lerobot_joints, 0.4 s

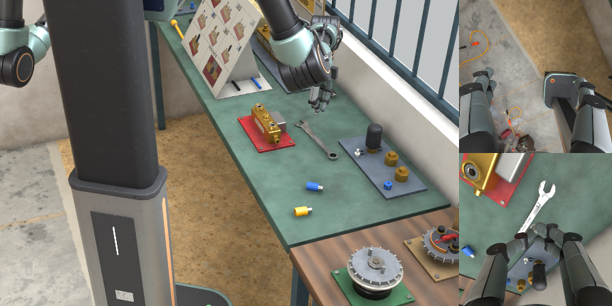R joints -6 27 91 26 -85 19, 381 -395 102, 0 -1 -100, 95 -32 0, 0, tips 0 -8 145, 12 7 147, -12 4 146. L joints -25 5 129 0 -89 92, 332 269 195, 25 8 -97, -1 -100 -8, 126, tips 0 75 145, 12 -74 147, -12 -74 147. Torso joints 931. Base. Camera -1138 -524 1043, 78 20 -59, 24 -97 -1
{"right_j1.pos": -6.4, "right_j2.pos": 26.8, "right_j3.pos": 91.2, "right_j4.pos": 26.3, "right_j5.pos": -84.5, "right_j6.pos": 19.2, "right_grip.pos": 0, "right_thumb_x.pos": 0.0, "right_thumb_y.pos": -8.4, "right_thumb_z.pos": 144.8, "right_index_x.pos": 11.5, "right_index_y.pos": 7.3, "right_index_z.pos": 146.9, "right_middle_x.pos": -11.5, "right_middle_y.pos": 3.5, "right_middle_z.pos": 145.6, "left_j1.pos": -25.4, "left_j2.pos": 5.4, "left_j3.pos": 128.7, "left_j4.pos": -0.2, "left_j5.pos": -89.1, "left_j6.pos": 91.6, "left_grip.pos": 100, "left_thumb_x.pos": 0.0, "left_thumb_y.pos": 75.1, "left_thumb_z.pos": 145.4, "left_index_x.pos": 11.5, "left_index_y.pos": -74.1, "left_index_z.pos": 146.5, "left_middle_x.pos": -11.5, "left_middle_y.pos": -74.1, "left_middle_z.pos": 146.5, "t1.pos": 930.8, "forward.pos": 0.0, "left.pos": 0.0, "turn_left.pos": 0.0}

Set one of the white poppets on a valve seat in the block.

{"right_j1.pos": -4.1, "right_j2.pos": 10.8, "right_j3.pos": 94.7, "right_j4.pos": 10.6, "right_j5.pos": -90.6, "right_j6.pos": 30.8, "right_grip.pos": 0, "right_thumb_x.pos": 0.0, "right_thumb_y.pos": -5.8, "right_thumb_z.pos": 144.0, "right_index_x.pos": 11.5, "right_index_y.pos": 3.7, "right_index_z.pos": 145.6, "right_middle_x.pos": -11.5, "right_middle_y.pos": 3.2, "right_middle_z.pos": 145.5, "left_j1.pos": -25.5, "left_j2.pos": 5.5, "left_j3.pos": 128.7, "left_j4.pos": -0.1, "left_j5.pos": -89.1, "left_j6.pos": 91.7, "left_grip.pos": 100, "left_thumb_x.pos": 0.0, "left_thumb_y.pos": 75.2, "left_thumb_z.pos": 145.4, "left_index_x.pos": 11.5, "left_index_y.pos": -74.1, "left_index_z.pos": 146.5, "left_middle_x.pos": -11.5, "left_middle_y.pos": -74.1, "left_middle_z.pos": 146.5, "t1.pos": 930.8, "forward.pos": 0.1, "left.pos": 0.1, "turn_left.pos": 0.0}
